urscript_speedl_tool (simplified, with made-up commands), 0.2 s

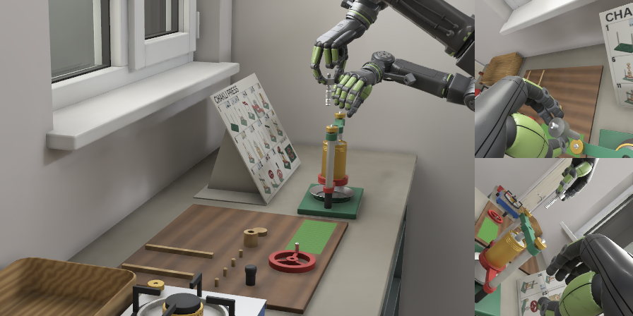R 305 381 2002, -44 80 -41, -36 -58 -73, 30, tips 15 25 124, 21 69 125, 4 70 125, -12 70 122, -28 72 109. L 218 262 1756, -1 100 0, 92 1 40, 20, tips 16 -29 124, 24 -65 125, 6 -64 125, -10 -43 56, -22 -42 51. Base. Camera 588, 1 25 97, 100 -2 0

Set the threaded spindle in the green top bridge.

right: speedl(in_tool([0.001, -0.001, -0.002, -0.01, 0.00, 0.00]), a=5)
right: rq_move(174)
right: set_thumb([0.000, 0.000, 0.000])
right: set_index([0.000, 0.000, 0.000])
right: set_middle([0.000, 0.000, 0.000])
right: set_ring([0.000, 0.000, 0.000])
right: set_little([0.000, 0.000, 0.000])
left: speedl(in_tool([0.110, 0.179, 0.002, 0.01, 0.01, -0.52]), a=5)
left: rq_move(242)
left: set_thumb([0.000, 0.000, 0.000])
left: set_index([0.000, 0.000, 0.000])
left: set_middle([0.000, 0.000, 0.000])
left: set_ring([0.000, 0.000, 0.000])
left: set_little([0.000, 0.000, 0.000])
set_base([0.000, 0.000, 0.00])
